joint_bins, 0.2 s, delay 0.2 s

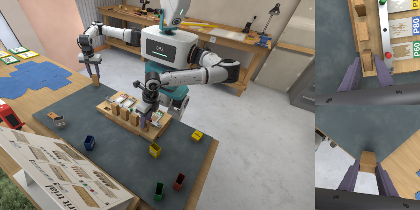R joints 100 81 -96 119 93 -101 4, 335 -397 937, -12 -9 -99, 57 -82 1, 39. L joints 107 35 -109 93 107 -76 -36, 494 146 942, 0 -10 -100, -100 0 0, 34. Torso joints 346. Base. Camera 923 427 1512, -67 -35 -65, -52 85 8

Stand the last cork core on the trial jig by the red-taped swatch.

142 108 125 121 142 123 150 58 139 127 129 124 138 120 127 68 129 128 128 128
